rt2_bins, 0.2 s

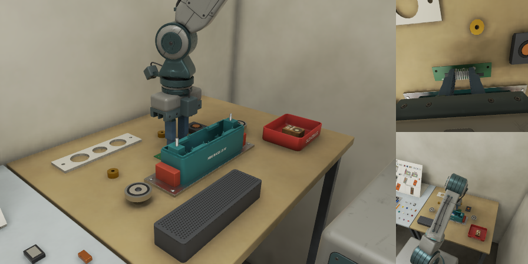R 561 82 818, 0 0 -100, 10 -100 0, 25. Camera 70 514 1138, 64 -65 -41, -70 -71 2

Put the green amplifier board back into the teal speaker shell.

0 124 128 153 128 128 128 216
